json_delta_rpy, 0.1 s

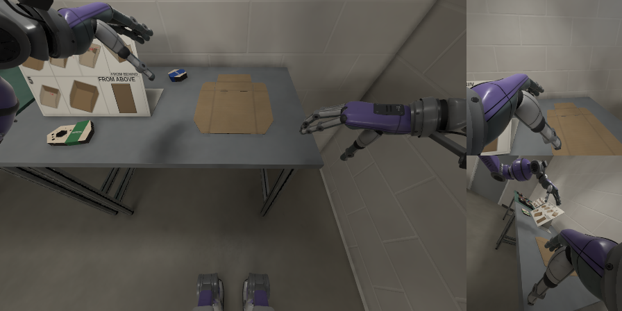R 405 -219 989, 16 30 -94, 45 83 34, 96, tips 15 -12 123, 21 106 124, 4 106 125, -13 107 122. L 553 191 1123, 40 -55 -73, -92 -18 -36, 96, tips 15 12 123, 21 -106 124, 4 -106 125, -13 -107 122. Base. Head 0 55. Camera 167 0 1275, 57 0 -82, 0 -100 0

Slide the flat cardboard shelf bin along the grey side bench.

{"left": {"position": {"x": 13.5, "y": -14.8, "z": -13.3}, "rotation": {"roll": 3.9, "pitch": -0.2, "yaw": -3.1}}}
